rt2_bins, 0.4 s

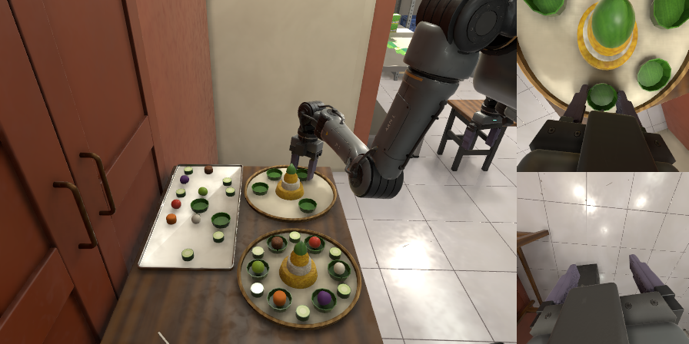R 418 -348 851, 0 0 -100, 0 -100 0, 94. L 416 343 831, -9 12 -99, 77 64 0, 53. Base. Camera -469 709 1462, 81 -20 -55, -24 -97 0

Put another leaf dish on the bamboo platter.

0 128 128 128 128 128 128 0 128 128 128 128 129 128 71 128 128 128
